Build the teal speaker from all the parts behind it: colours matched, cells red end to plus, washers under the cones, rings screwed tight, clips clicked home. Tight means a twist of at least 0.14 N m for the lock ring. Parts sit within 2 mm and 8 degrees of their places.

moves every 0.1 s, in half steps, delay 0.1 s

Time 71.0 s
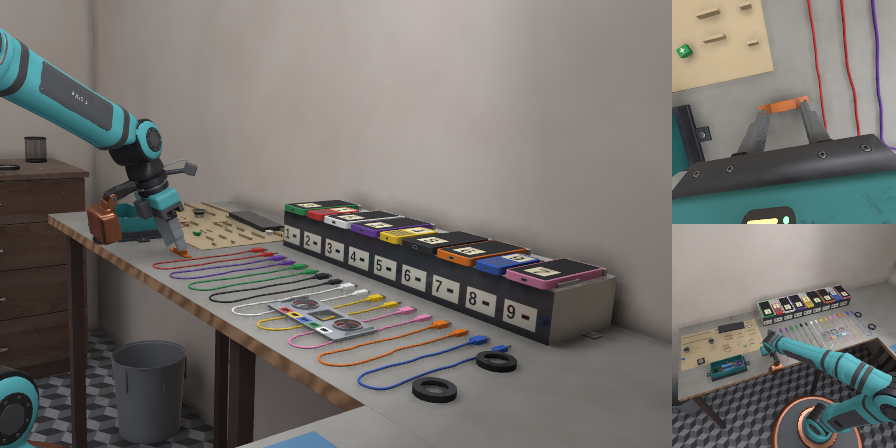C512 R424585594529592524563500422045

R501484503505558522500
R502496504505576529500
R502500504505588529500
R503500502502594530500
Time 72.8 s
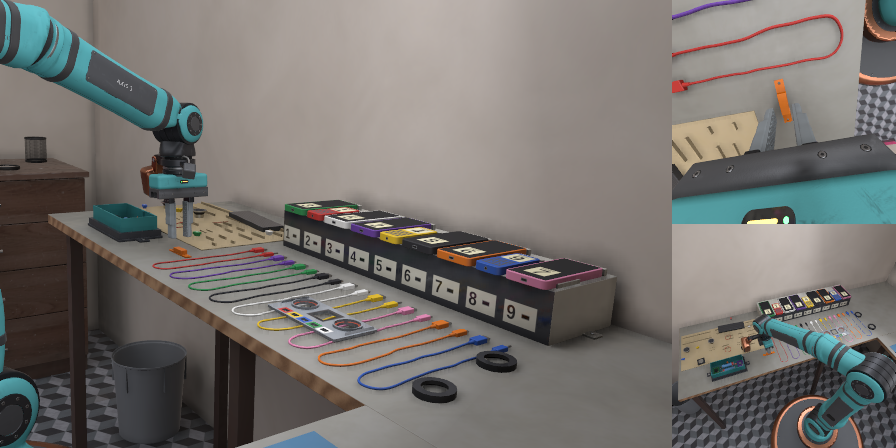C512 R425581595504600495423500436024

R501510498505500503500
R501524498508500505500
R499536497510500507500
R499538497507500504500
R499528497
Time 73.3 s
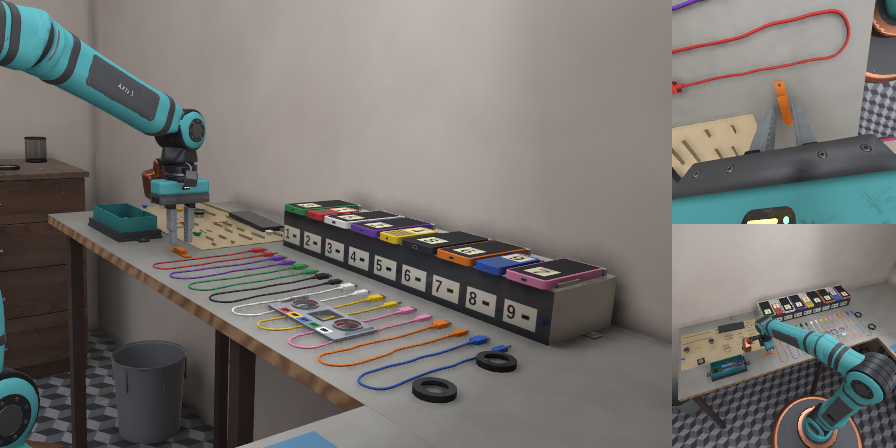C512 R426585595501600498423500436024

R499518497
hold
R498500499
hold
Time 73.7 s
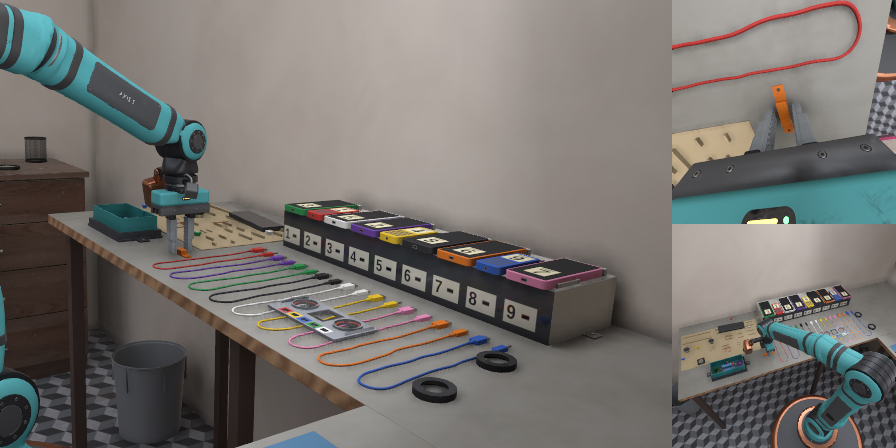C512 R426589595500600500423500436024

R498496499500500500476
hold
hold
hold
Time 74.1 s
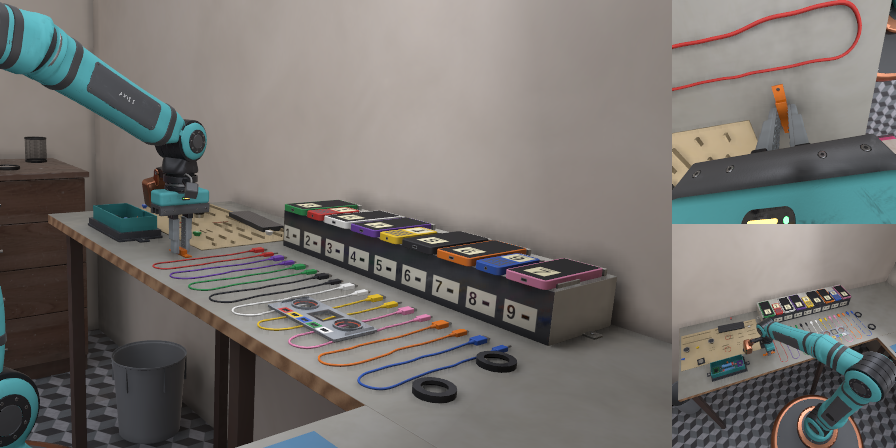C512 R426589595500600500423500436013

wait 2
R499484497
R498464499500502500500
R490430508500510500500
R479412522500522500500
R454420549500548500500
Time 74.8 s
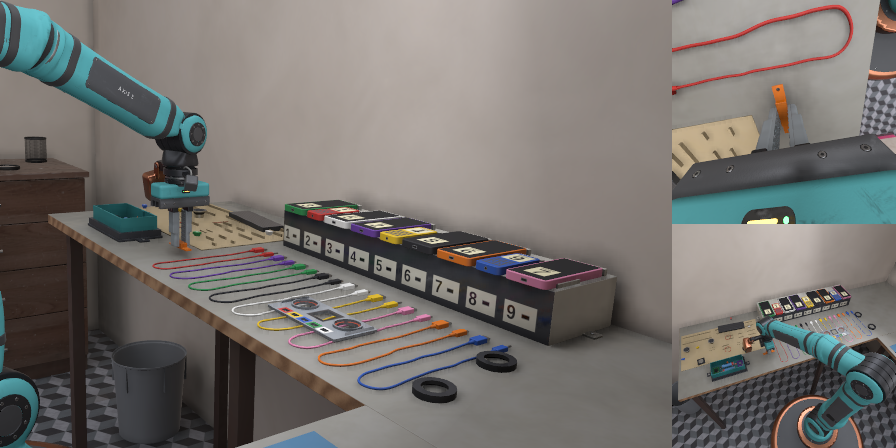C512 R425584596500600500422500437013

R431448572500572500500
R413476589500592500500
R406488596502598501500
R404492600503600499500
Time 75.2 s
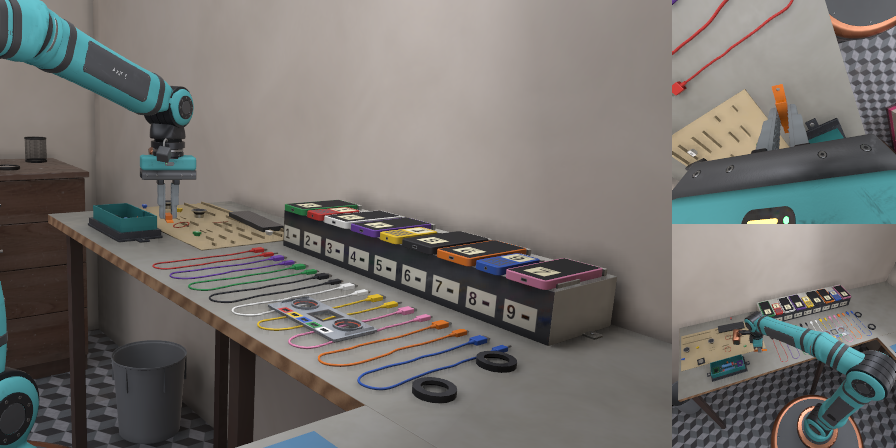C512 R415573607500600499404500472013

R404492600503600499500
R404494600502602501500
R407494599502600501500
R415494590502592501500
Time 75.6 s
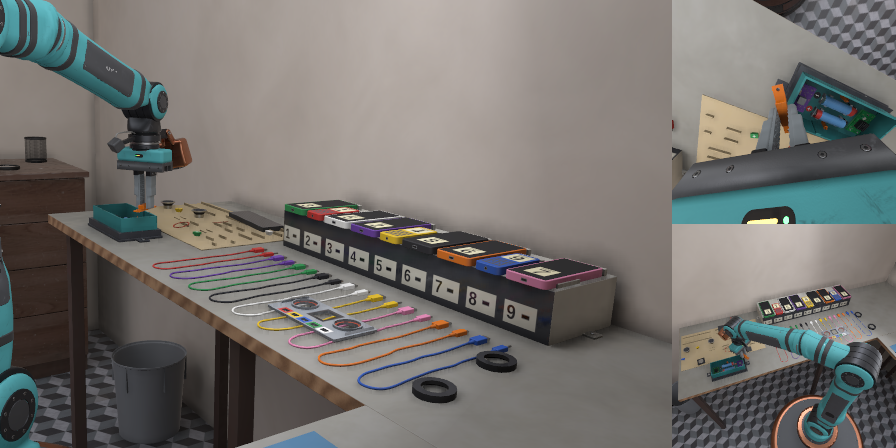C512 R398571625501600500406501534013

R428498575500576500500
R449508548500554500500
R470518528502532501500
R486518510
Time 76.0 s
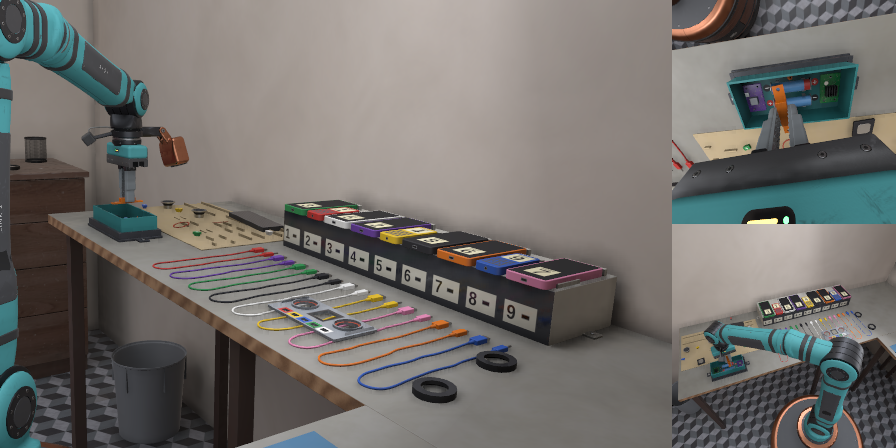C512 R384572639500600500434501575013

hold
R498500499500500500500
R499498497
hold
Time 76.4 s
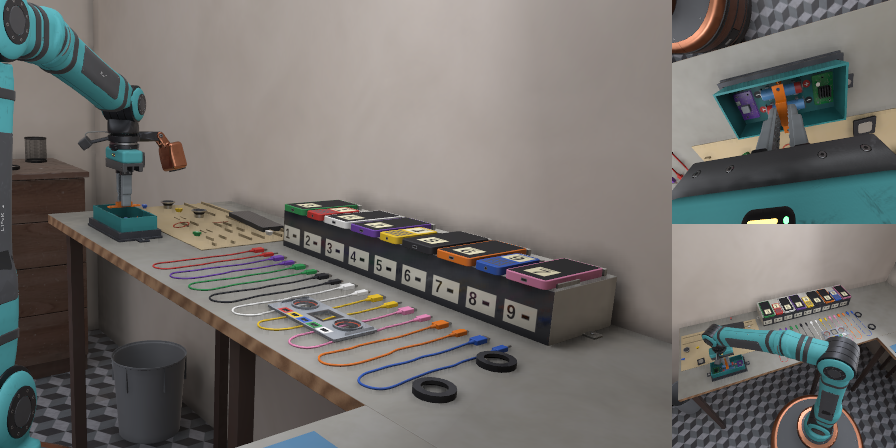C512 R383574641500600500439500579013

hold
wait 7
R499506497
R499518497
R499530497
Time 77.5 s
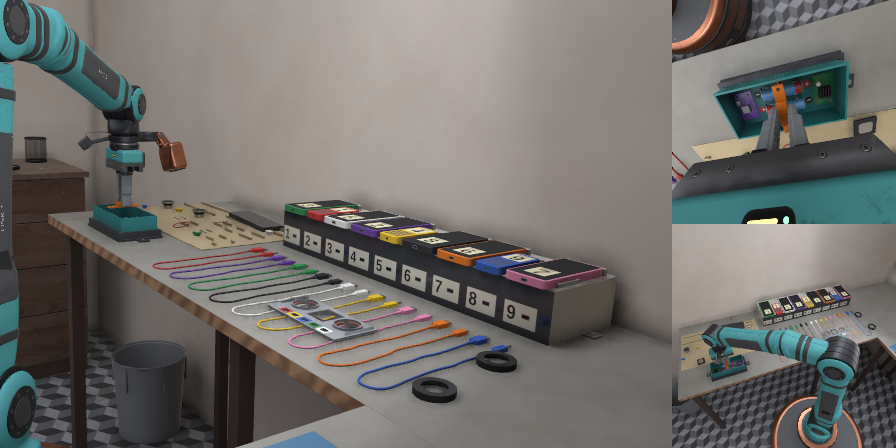C512 R383574641500600500439500579013

R499534497
R498530496
R498522496
hold
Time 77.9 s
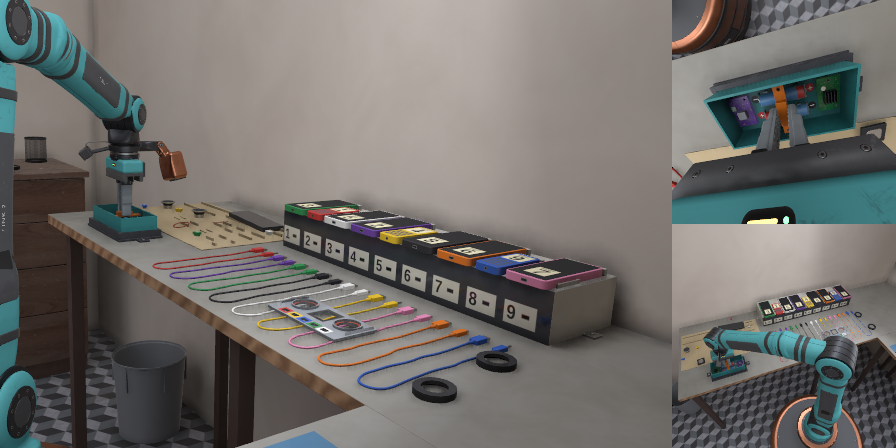C512 R383580641500600500439500579013

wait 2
R499508497
R499516497
R499524497
R498530499
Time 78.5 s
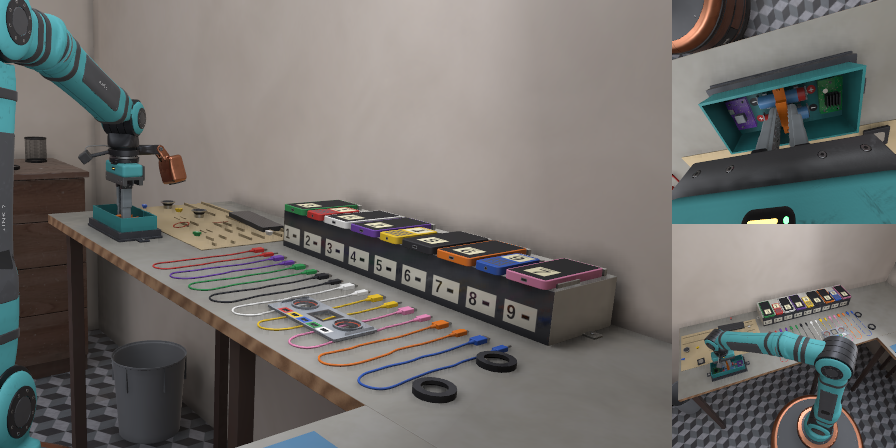C512 R383582641500600500438500579013

hold
R499528497
R499520497
R499510497
R499500497
R499492497
hold
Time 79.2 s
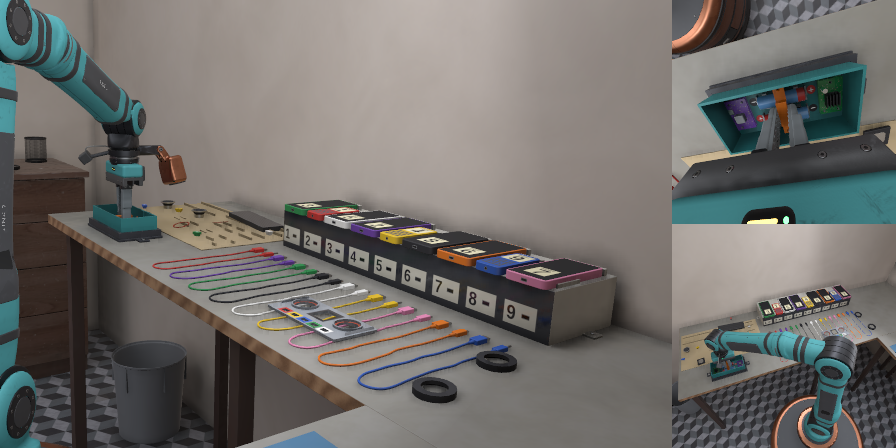C512 R383582641500600500439500579013

hold
R499492497
hold
hold
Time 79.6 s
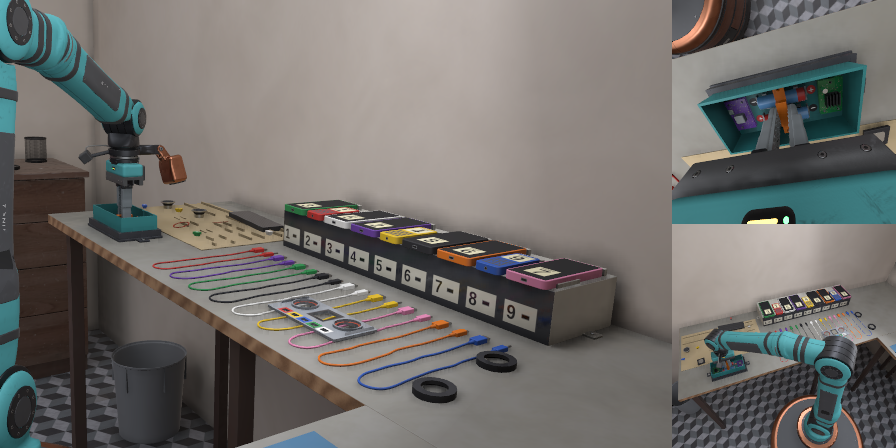C512 R383582641500600500439500579013

hold
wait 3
R499498497
R499502497500500500510
R499502497500500500506
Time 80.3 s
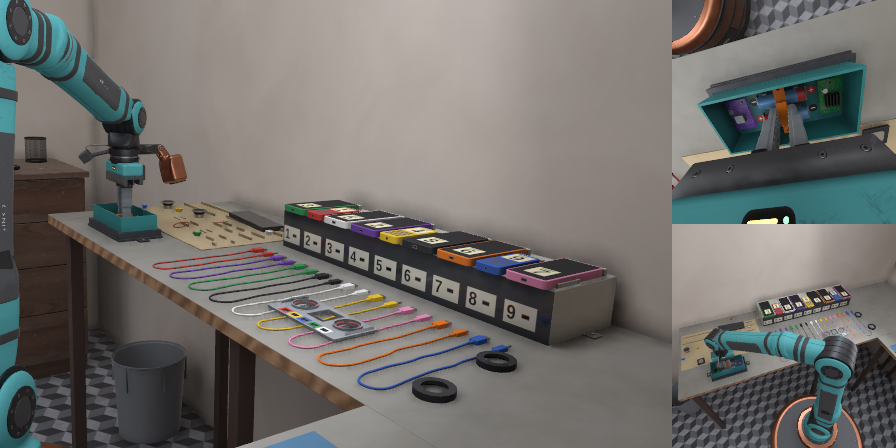C512 R383582641500600500439500579013

hold
hold
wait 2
R498482496
R502464494500498500500
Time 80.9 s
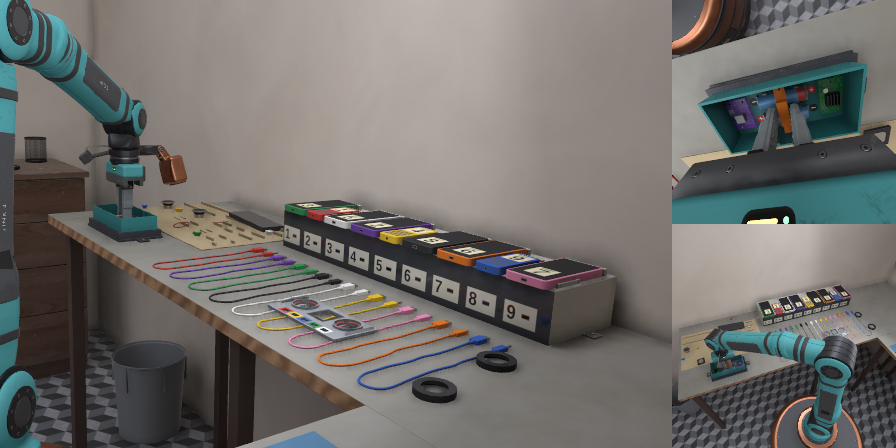C512 R383582641500600500439500579019

R513440480501494498500
R531430460500488500540
R555444431500478500540
R577470407500472500540
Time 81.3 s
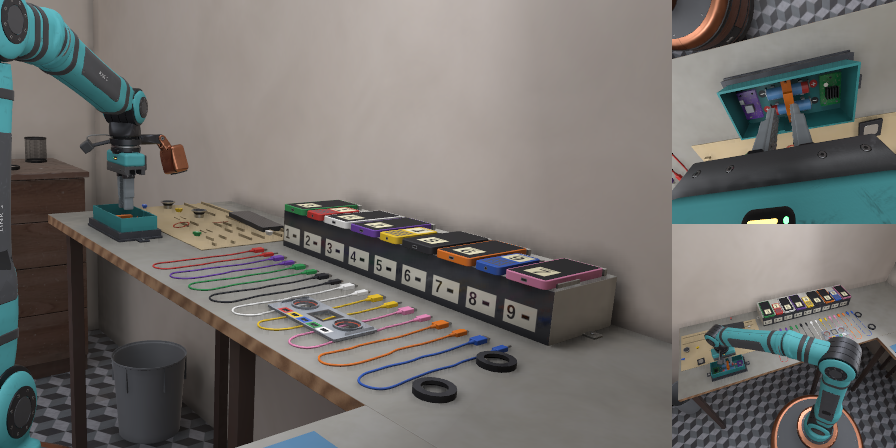C512 R385574638500600500436500577019

R591496390500466500540
R595504383500464500535
R596506381500462500500
R596506381499462497500
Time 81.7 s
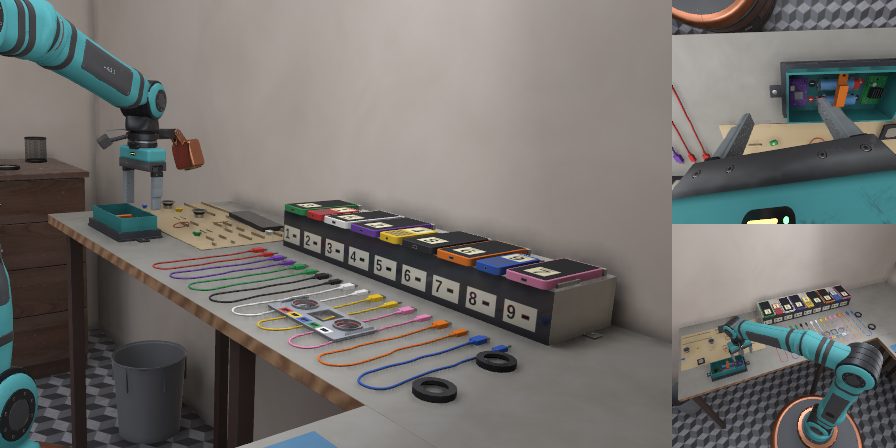C512 R401571620499600500422499563094

R597504380499462497500
R597504380499462497500
R599504381498462499500
R599506381498462499500
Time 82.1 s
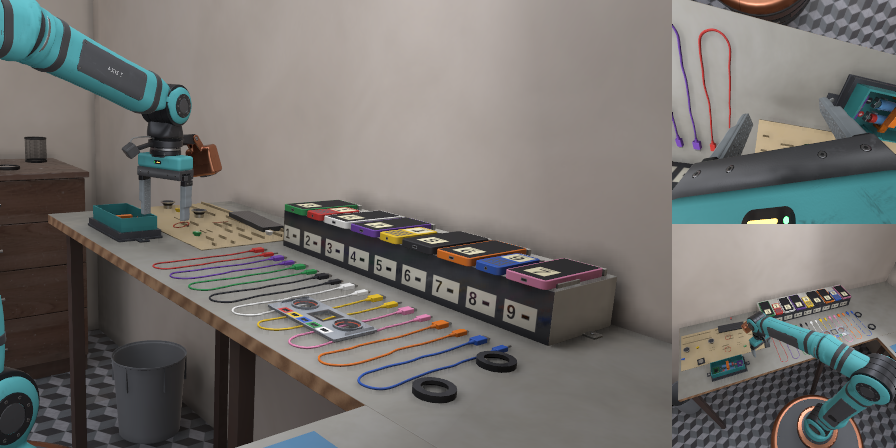C512 R418572599499600501409499543094

R599506381499464497500
R597506380499464497500
R599506381499462497500
R599506381498462499500
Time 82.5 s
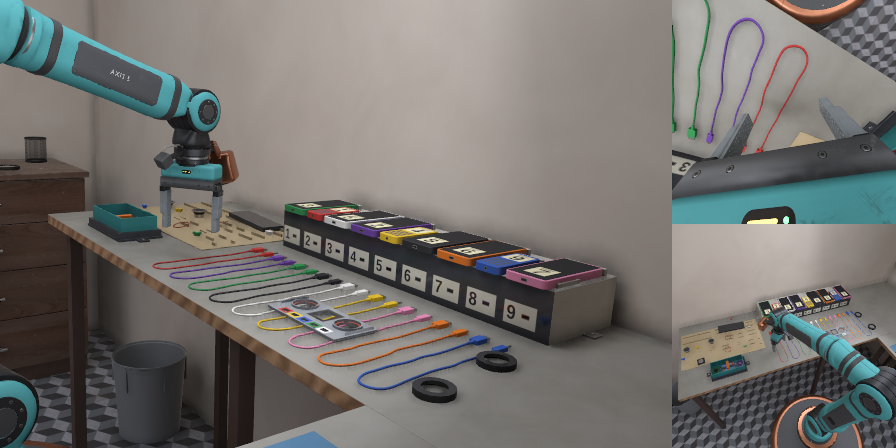C512 R436573578499600501402499521094

R599506381498462499500
R599506381498462499500
R599506381498462499500
R601506382498464499500
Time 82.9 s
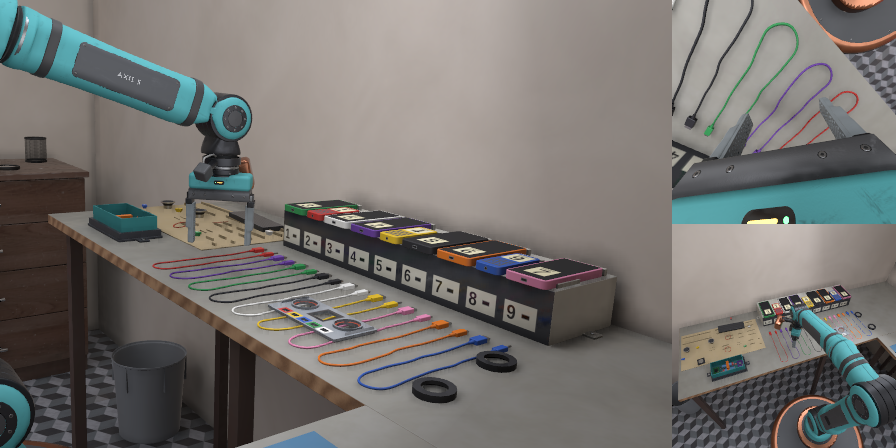C512 R452574560499600501400499500094

R599506381497464498500
R599506381498462496500
R599506381497462498500
R599506381498462499500
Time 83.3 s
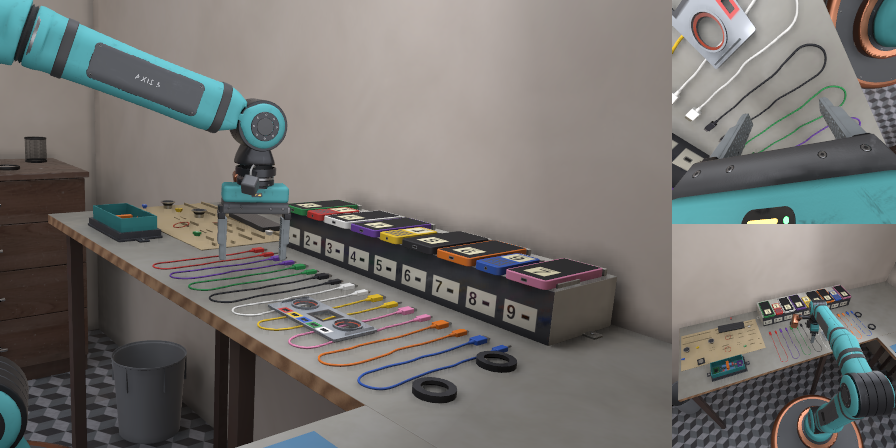C512 R472576536499600501404500474094

R601506382498464499500
R598506382498464499500
R588506395498468499500
R572508411498472499500
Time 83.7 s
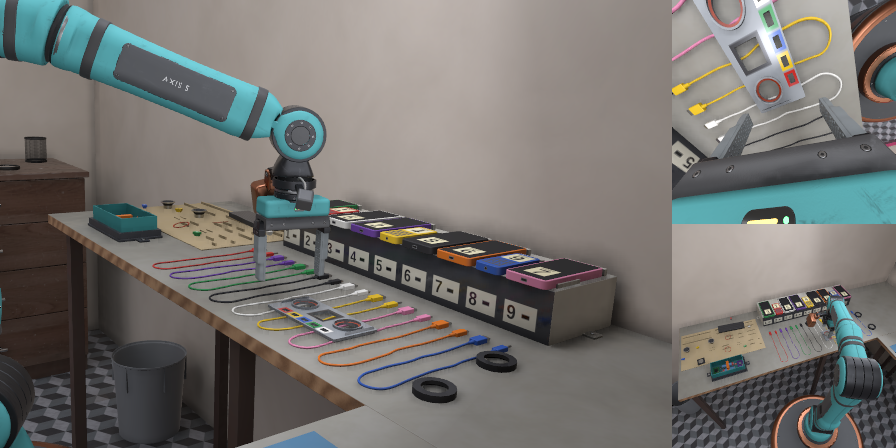C512 R488577518499600501411500454094

R548516441498480499500
R529524466
R513520487
hold
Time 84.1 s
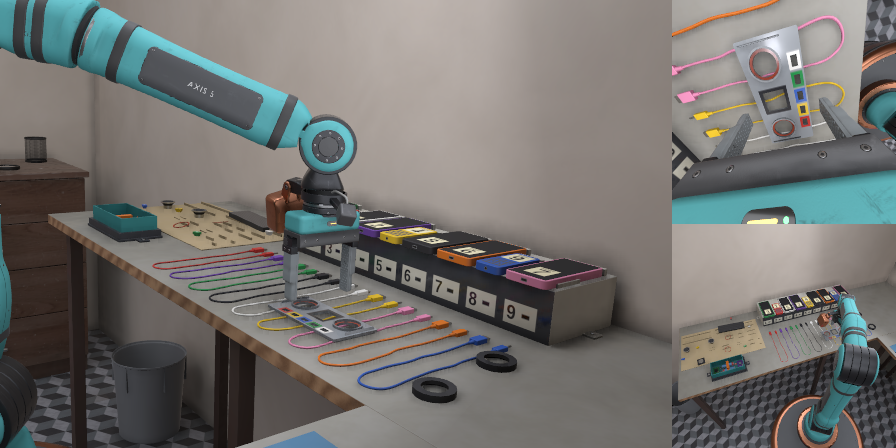C512 R500580502499600501420500440094

R498500499498500499500
hold
hold
R500498500
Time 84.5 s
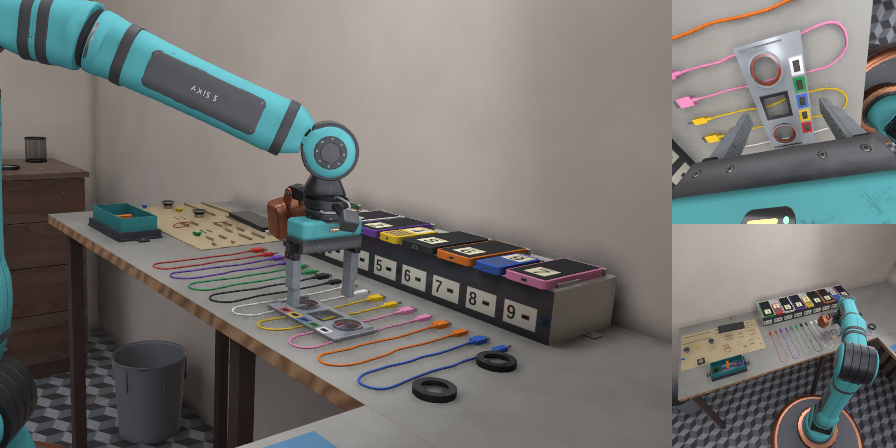C512 R501582502500600500420500440094

hold
R499498502
R501498503
hold
hold
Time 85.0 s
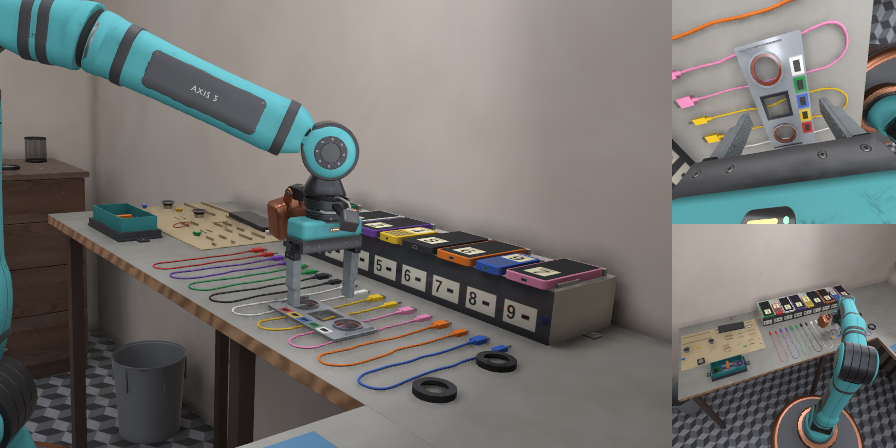C512 R501582502500600500420500440094

R497498501
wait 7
R497498501
hold
hold
R497510501
R497524501
